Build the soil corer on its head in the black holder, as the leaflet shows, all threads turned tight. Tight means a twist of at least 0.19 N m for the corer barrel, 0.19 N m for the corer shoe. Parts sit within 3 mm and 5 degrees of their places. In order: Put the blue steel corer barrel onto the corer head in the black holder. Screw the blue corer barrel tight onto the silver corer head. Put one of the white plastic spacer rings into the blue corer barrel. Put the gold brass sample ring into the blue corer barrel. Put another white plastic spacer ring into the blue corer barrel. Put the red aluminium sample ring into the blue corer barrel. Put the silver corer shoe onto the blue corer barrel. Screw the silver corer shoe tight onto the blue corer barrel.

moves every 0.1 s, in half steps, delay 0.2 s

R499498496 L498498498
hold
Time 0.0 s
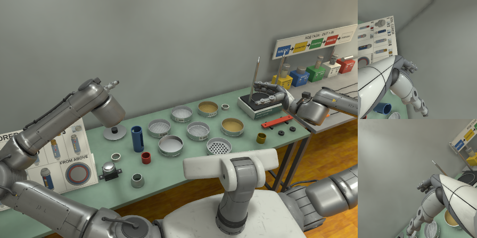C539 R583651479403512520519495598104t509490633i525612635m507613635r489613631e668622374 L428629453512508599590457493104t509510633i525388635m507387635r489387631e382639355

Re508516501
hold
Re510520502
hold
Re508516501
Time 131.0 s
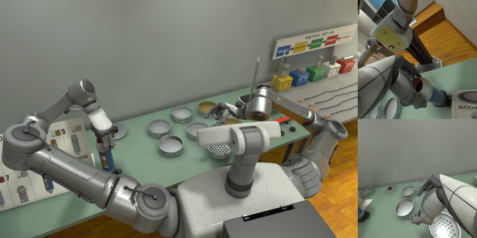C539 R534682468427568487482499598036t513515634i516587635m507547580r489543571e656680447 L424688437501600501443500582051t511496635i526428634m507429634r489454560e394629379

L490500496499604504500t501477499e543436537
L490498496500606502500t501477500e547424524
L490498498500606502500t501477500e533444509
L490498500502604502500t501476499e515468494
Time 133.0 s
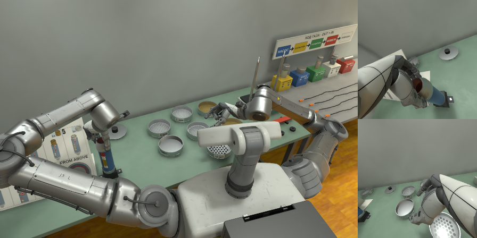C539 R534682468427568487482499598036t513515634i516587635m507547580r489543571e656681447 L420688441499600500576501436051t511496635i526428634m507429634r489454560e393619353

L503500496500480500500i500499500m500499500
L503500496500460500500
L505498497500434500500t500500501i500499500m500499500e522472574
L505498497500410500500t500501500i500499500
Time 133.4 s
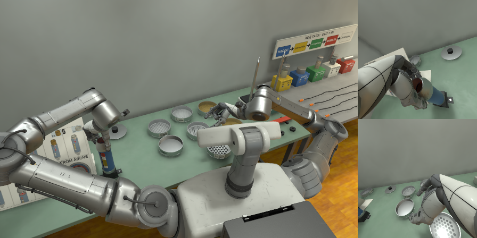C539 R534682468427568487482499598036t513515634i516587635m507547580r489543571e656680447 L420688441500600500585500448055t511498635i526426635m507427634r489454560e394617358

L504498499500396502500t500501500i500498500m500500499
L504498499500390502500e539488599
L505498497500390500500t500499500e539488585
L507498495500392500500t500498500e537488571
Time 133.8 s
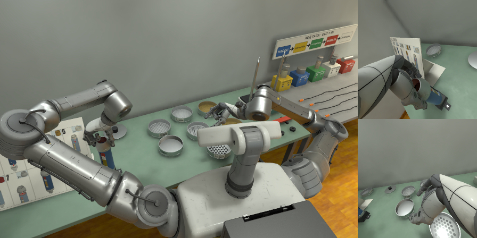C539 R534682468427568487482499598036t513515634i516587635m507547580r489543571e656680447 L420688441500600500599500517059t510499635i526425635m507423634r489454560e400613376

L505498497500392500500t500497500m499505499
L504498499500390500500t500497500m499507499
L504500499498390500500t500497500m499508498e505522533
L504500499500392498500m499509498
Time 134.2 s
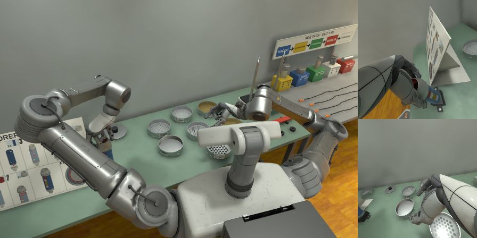C539 R534682468427568487482499598036t513515634i516587635m507547580r489543571e656680447 L421688440499600501557500582057t511496635i526424635m507421635r489454560e405613387

L506500501502390498500t500498500m499510498
L504500501502390498500t500497500m499513497e482524489
L504502503500392498500t501497500i500501500m499513497
L502502502502390500500t501497500
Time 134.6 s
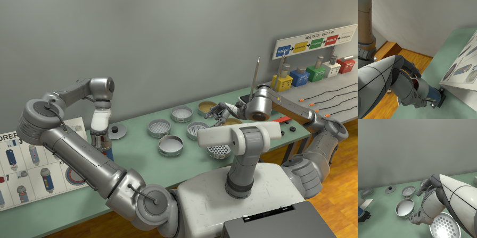C539 R534682468427568487482499598036t513515634i516587635m507547580r489543571e656680447 L421688440499600500482500598055t511493635i526424635m507420635r489454560e403618387

L499502504502390500500t500497500m499515496
L499502504504390499500m500517495
L497502504504388499500m500519494
L493502503504388501500i499503499m499520494
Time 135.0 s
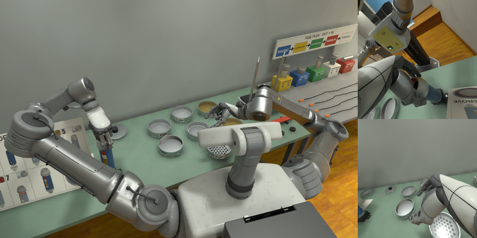C539 R534682468427567487482499598036t513515634i516587635m507547580r489543571e656681447 L423688439499600499418500557053t512490635i526423635m507419636r489454560e396621376

L492502501504388501500i499504499m499521493
L494502499504388499500m499519493
L494502497502390498500t501495499i499504499m499518493
L495500495502390500500t501494500
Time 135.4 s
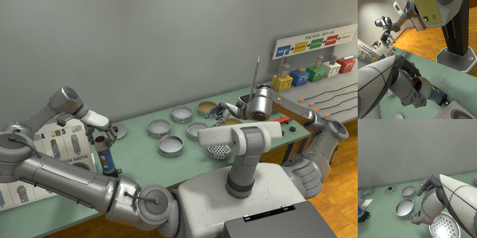C539 R534682468427567487482499598036t513515634i516587635m507547580r489543571e656681447 L423688440499600499402499481053t511493635i526424634m507424634r489454560e391624356

R499498496500500500500 L495500493502392500500t501493500
L498500489504398499500t501492500i500504500m500518494
L498500489504414499500t501491500
L497500493504450501500
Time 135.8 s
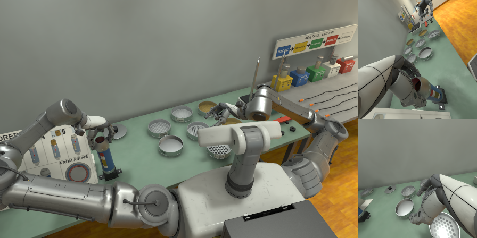C539 R534682468427567487482500598036t513515634i516587635m507547580r489543571e656681447 L423688440499600499443499418053t511493634i526424634m506424634r489454560e390626338

L497500495t502490500m499519493
R500498500 L497500495500498500500i499504499
Lt502488500
Lt502487500i499504499m500518493
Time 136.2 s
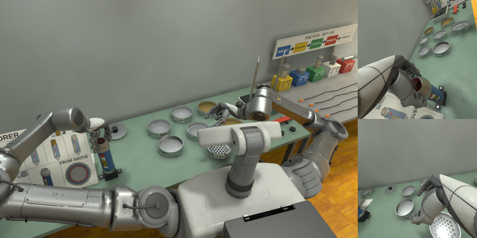C539 R534682468427567487482500598036t513515634i516587635m507547580r489543571e656681447 L423688440500600500462500407052t511493634i526424635m506425634r489454560e390627335

hold
Lt502486500
Lt502489500i499501500m499512497r500502508
L499500494500504500500t501485500i499503500m499507499r500503510
L499500494500508500500t502478498i499507499m499508498r500501505
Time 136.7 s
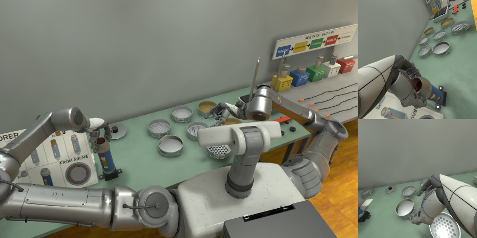C539 R534682468427567487482500598036t513515634i516587635m507547580r489543571e656680447 L423688440500600500462500407052t511493634i526424635m507425634r489454560e390627335

L499502496500526502500t502474497i499511498m500512496r500499497
L498502498498548502500t501476497r500500497
L498502498498574502500t501477497r500499497
L498502500498596500500t501478497m499514495r500499497
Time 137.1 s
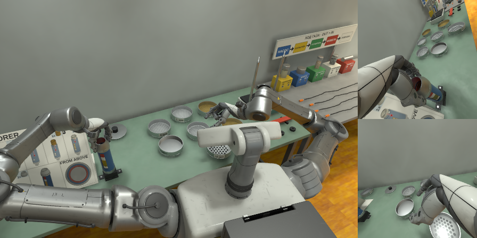C539 R534682468427567487482499598036t513515634i516587635m507547580r489543571e656681447 L423687439499600501451500413051t512490634i526423635m507423635r489455565e390627337

L498502500500608500500t501478498i498513497
L498502500500610500500t501478497r500499497
L498502500500610502500t501478498e513488609
L498502500500610502500t500478498
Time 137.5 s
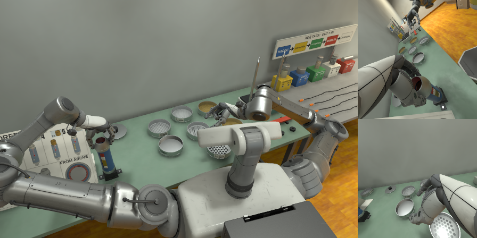C539 R534682468427567487482499598036t513515634i516587635m507547580r489543571e656681447 L423688440500600500406500465051t512490634i526422635m506423635r489455562e390626353

L498502500500610502500t500478498
L500502500498610502500t500478497
L500502500497610504500t500477497i499512497e531490594
L500502500499610504500t500477498
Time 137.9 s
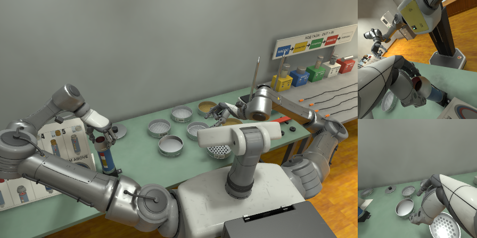C539 R534682468427567487482499598036t513515634i516587635m507547580r489543571e656681447 L423688439501600501409500542051t512490634i525423635m506423635r489454561e394625373

L500502500500610502500t500477498
L500500500500608502500t500477498e532486554
L500500500500610502500t500477498e536466540
L502502500500610502500t500477498e534458528
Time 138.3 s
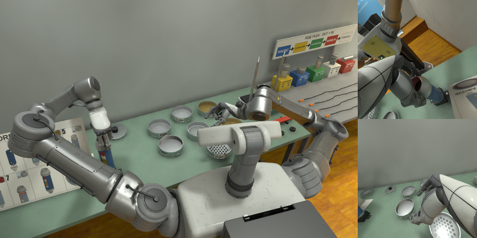C539 R534682468427567487482499598036t513515634i516587635m507547580r489543571e656680447 L423688439501600500466500594051t512491634i526423635m506423635r489454561e400622386

L502500500500610502500t500477498e534450514
L502500500502610502500t500477498
L502500500500610502500t499477498e510470485
L502500500500610500500t499477498
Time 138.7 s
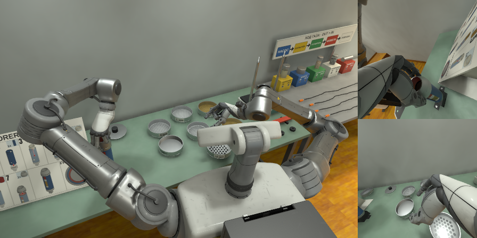C539 R534682468427567487481499598036t513515634i516587635m507547580r489543571e656681447 L422688439500600500543500590051t512491634i526423635m506423635r489454561e405613387

L502500498500610500500t499477498
L502500498500610500500t499477498e479492440
L502502498500610500500t499477498
L503500496500612500500t499477498
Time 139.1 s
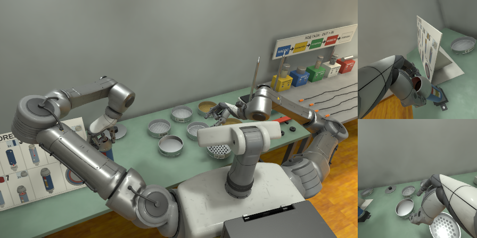C539 R534682468427567487481500598036t513515634i516587635m507547580r489543571e656681447 L422688439500600500594500533051t512491634i526423635m506423635r489454561e403610378

L503500496500610500500t499477498
L503500496500608500500t499477498
L503500496502574500500t499477498
L501500496502532500500t499477498
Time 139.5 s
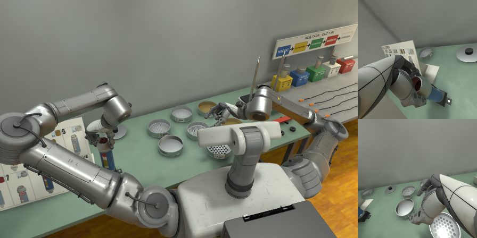C539 R534682468427567487482499598036t513515634i516587635m507547580r489543571e656681447 L422688440499600499589500455051t512491634i526423635m506423635r489454561e395615358

Lt498477498
L503500496500502498500t498477498
Lt498477497
Lt498480498i499510498m500512497
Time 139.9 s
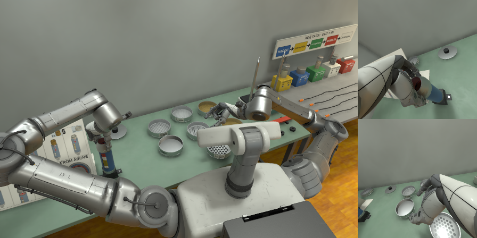C539 R534682468427567487482500598036t513515634i516587635m507547580r489543571e656681447 L422688440499600500577501436051t512491634i526423635m506423635r489454561e393617353

L503500496500498500500t499492500i499504500m500505499
L503500496500492500500t500501500i499500500m499500500
L503500496500474500500i500500499m500500499
L503502496500452500500t500501500i500500499m500500499
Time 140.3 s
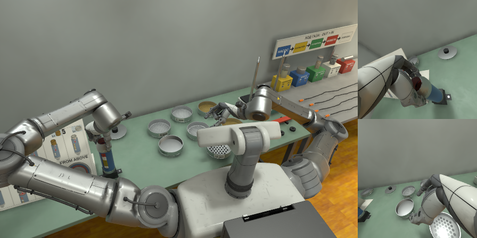C539 R534682468427567487482499598036t513515634i516587635m507547580r489543571e656681447 L422688440499600500578501437053t512491634i526422635m507422635r489454561e394617354

L502502498500426500500t500501500i500499500m500500499e527470583
L502500498500406500500t500502500i500498500m500499500
L504498499500394500500t499505499i500493500m500494500r500501502
L504500499498392500500t500503499i499488500m500488500r500501505e535490595
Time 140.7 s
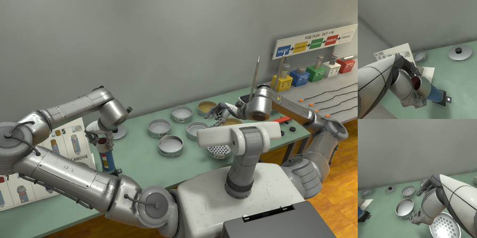C539 R534682468427568487482499598036t513515634i516587635m507547580r489543571e656680447 L422688439500600501596500473057t511493634i526420635m506420635r489454561e398612368

L502498498498390500500t500501500i499487500m500487500r500501506
L500498498500390500500t500497500i500493500m500493500r500501506
L500500498500392500500t501496500i500500501m500499500r500501505e516516551
L500500498500392500500t501496500i500503500m500502500r500501504
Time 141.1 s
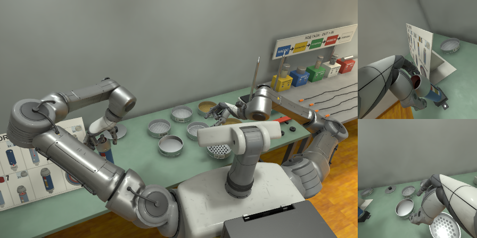C539 R534682468427567487482499598036t513515634i516587635m507547580r489543571e656680447 L422688439500600500587500550073t511496634i525406635m506406635r489455566e404612384

L500498498500392500500t500497500
L500500498500392498500t500497501i500501500e492524511
L500500498500392498500t500498500m500501500
L498498498500392498500t500499500
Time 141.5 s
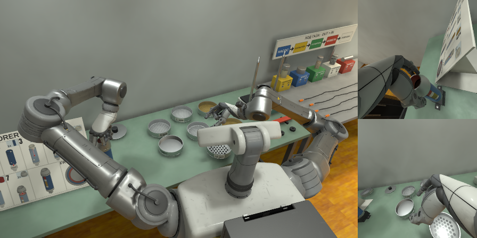C539 R534682468427567487482499598036t513515634i516587635m507547580r489543571e656680447 L423688439499600500525500597067t512491634i525409635m506407635r489456571e404616388

L498500498502392498500
L498500498502392500500e473514455
L501498496502390498500
L500496498502392498500
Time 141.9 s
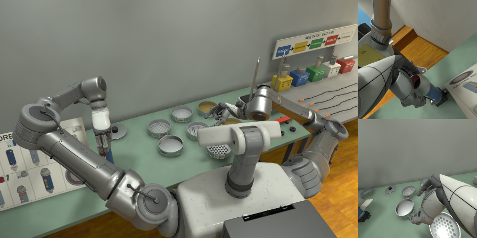C539 R534682468427567487482499598036t513515634i516587635m507547580r489543571e656680446 L422688440499600500449500586065t512490634i525408636m506408635r489456571e399620382

L500498498502392498500
L500500498502392498500
L501498496504390499500
L501498496504392499500
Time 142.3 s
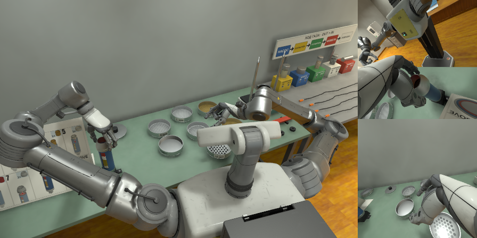C539 R534682468427567487482500598036t513515634i516587635m507547580r489543571e656680446 L422688440499600499403499524065t512490634i525408636m506408635r489456571e392623365

L500498498504392501500
L502496498504392501500
L504496499504394499500
L504496499504398499500
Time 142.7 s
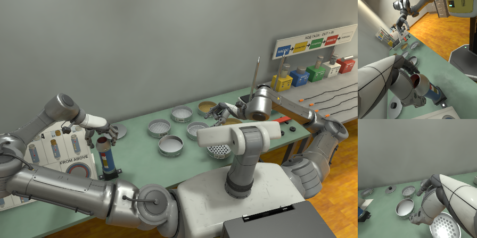C539 R534682468427567487481499598036t513515634i516587635m507547580r489543571e656680446 L422689439499600498415498448065t512490634i525408636m506408635r489456571e390625344

L502496500504426501500
L502494500504466501500
hold
hold
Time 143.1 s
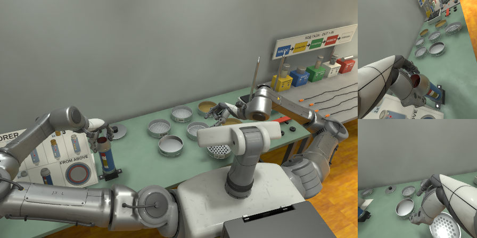C539 R534682468427567487482499598036t513515634i516587635m507547580r489543571e656680447 L422688439499600500461499408065t512490634i525408636m506408635r489456571e390627335

Lt500499500
L503498496500506500500t501496500i500503500m500504500
L502498498500512500500t501493500i500507500m500507500
L502500498500530500500t502490500i500510500m500510500
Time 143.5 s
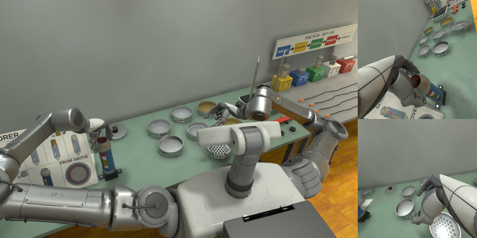C539 R534682468427567487482499598036t513515634i516587635m507547580r489543571e656680447 L422688440500600500462500408065t512489634i525408636m506408635r489456571e390627335

L502500498500554500500t502489500i500511500m500510500
L500500498500580500500t500497500i500501500m500501500
L500500498500598500500t500488499i499504499m500504499r500500498
L500500498498606500500t501479496i499509498m500508497r500500497
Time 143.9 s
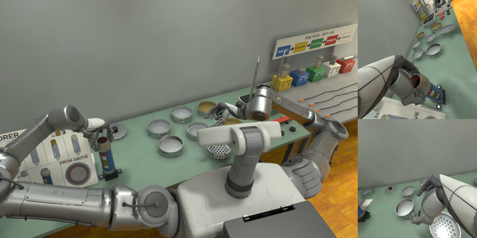C539 R534682468427567487482499598036t513515634i516587635m507547580r489543571e656680447 L423688439499600500437500423053t513484634i526415636m506415636r489456571e390627340

L500500498498608500500t501477496i499512498m500511497r500500497
L502500498498608500500t501477495i499514498m500513497r500500497
L502500498500608502500t501478495r500500497e519492608
L503498496500608502500t501478495r500500497
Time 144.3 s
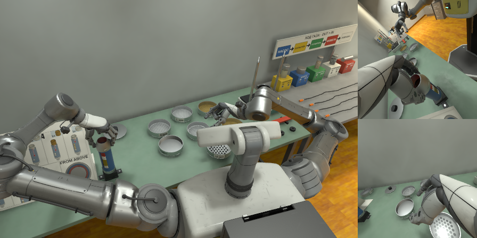C539 R534682468427568487482500598036t513515634i516587635m507547580r489543571e656680447 L422688440500600500401500489051t513482634i525414635m506415635r489456568e390626359

L503498496498610502500t501477495r500499497
L502500498498610502500t501477495r500499497
L500500498497608504500t501476496r500499497e534488580
L501498496499608504500t501476496
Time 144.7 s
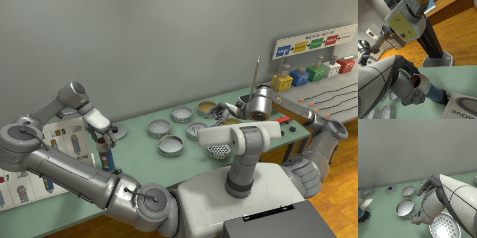C539 R534682468427568487482499598036t513515634i516587635m507547580r489543571e656680447 L423688440501600501422500563051t513483634i525415635m506416635r489456564e395625378

L501498496499610504500t501476496r500499498e533478550
L500500498499608504500t501476495e536466538
L500500498500608502500t501475495i499512498r500498499e538452526
L500498498500608502500t501475496m501511498e531452511
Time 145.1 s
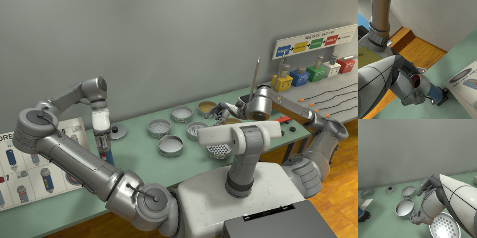C539 R534682468427567487482499598036t513515634i516587635m507547580r489543571e656680447 L423688439500600501491499600051t513484634i525416635m506416635r489455561e402620388

L498498498500608502500t501475496
L498500498500608502500t501475495
L498500498500608502500t501475495m500511497e495482467
L500498498500608500500t501476495
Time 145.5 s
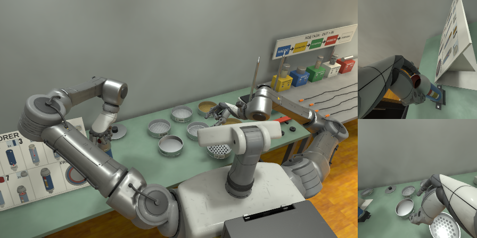C539 R534682468427567487482499598036t513515634i516587635m507547580r489543571e656680446 L423688439500600500565500576051t513483634i526416635m507416635r489453560e405612386

L500500498500606500500t501476495
L498500498500606500500t501476495e473502427
L500498498500608500500t501476495
L500498498500608500500t501476496i499511499
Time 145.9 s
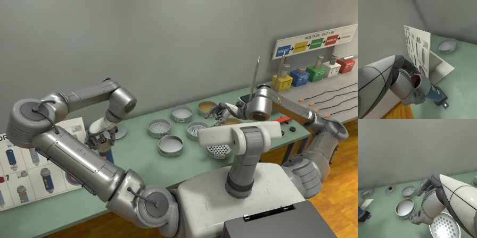C539 R534682468427567487481499598036t513515634i516587635m507547580r489543571e656680447 L423689439500600500600500507051t513483634i526416635m507416635r489453560e400611372

L500498498500600500500t501476496
L500498498502564500500t501476495
L500498498502524500500t501476495
Lt501476495
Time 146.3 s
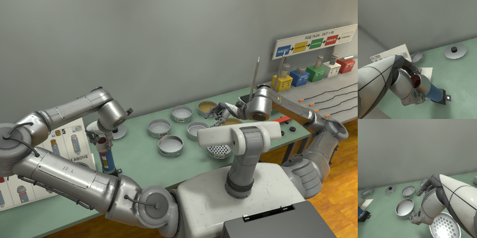C539 R534682468427567487481499598036t513515634i516587635m507547580r489543571e656681447 L423688439499600500579500438051t513483634i526416636m507416635r489453560e394617354

Lt501476495
Lt501481497i499509499m500508498
L500498498500496500500t500494500i500503500m500503500
L500498498500488500500t500501500i500499500m500499500
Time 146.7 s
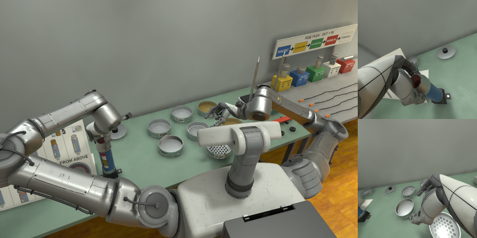C539 R534682468427567487482500598036t513515634i516587635m507547580r489543571e656681447 L423689439499600500576500435051t513483634i526416636m507416635r489453560e393617353

L502498498500468500500
L502500498500446500500i500499500m500499500
L502500500500420500500t500500499i500499500
L502498500500402500500t500502500i500497500m500497500e536474603
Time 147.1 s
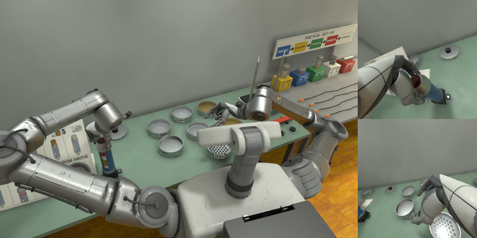C539 R534682468427568487482499598036t513515634i516587635m507547580r489543571e656680447 L423688439500600500585500447055t513486634i526414636m507414635r489453560e395615360

L502498500500392502500t499506500i499494500m500494500r500502503
L500498498498390502500m500495500r500503507
L501500496498390500500t500502500i500498500r500503507e530504578
L501500496500390500500r500501506e529498561
